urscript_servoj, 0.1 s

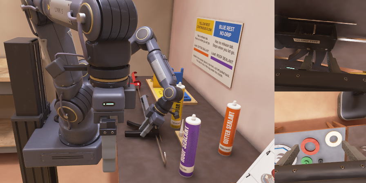R joints 20 -8 -36 83 -15 87 -58, 182 -568 316, 0 0 -100, 0 100 0, 110. L joints -21 64 19 88 -17 72 55, 323 -57 31, -53 8 -84, 1 -99 -10, 33. Torso joints 538. Base. Camera 189 -927 559, 11 93 -36, 99 -10 4
servoj([0.3535, -0.1354, -0.6320, 1.4434, -0.2687, 1.5107, -1.0171]) # right
rq_move(0) # right
servoj([-0.3660, 1.1190, 0.3241, 1.5287, -0.2927, 1.2564, 0.9618]) # left
rq_move(178) # left
set_torso([0.538])
set_base([0.000, 0.000, 0.0000])

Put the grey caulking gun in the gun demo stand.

servoj([-0.3681, 1.1299, 0.3192, 1.5479, -0.2966, 1.2256, 0.9669]) # left
set_base([0.000, 0.000, -0.0001])
